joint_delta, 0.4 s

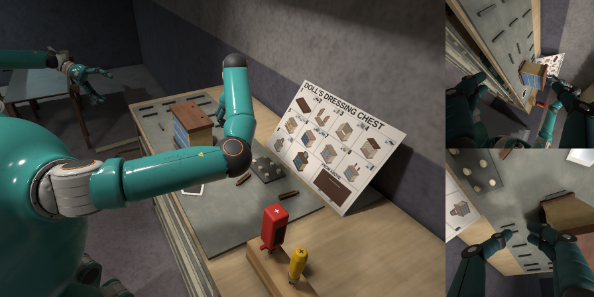R joints 100 69 -45 84 89 -96 -98, 618 -261 175, 21 16 -96, -72 69 -4, 24, tips 0 -21 145, 12 20 146, -12 20 146. L joints 116 109 -100 99 -13 50 -82, 530 325 187, 39 -79 -48, 23 -42 88, 110, tips 0 64 146, 12 -63 146, -12 -63 146. Torso joints 378. Base. Camera -87 -716 689, 66 46 -60, 57 -82 0

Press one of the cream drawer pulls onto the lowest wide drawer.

R484452447281470452441501t500500500i500500500m500500500 L500500500500500500500501t500500500i500500500m500500500 B500500500
